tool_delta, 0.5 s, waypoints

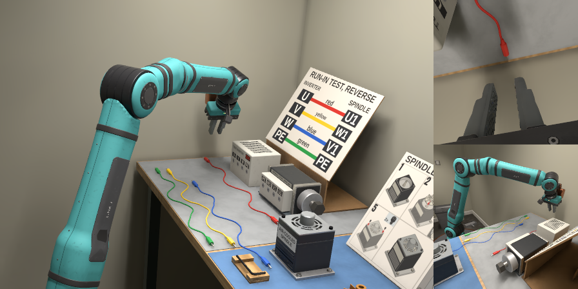R 46 602 1997, -18 88 43, -92 0 -39, 22. Camera 1538, 3 31 95, 100 -8 0

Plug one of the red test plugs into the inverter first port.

R482501556500500500500
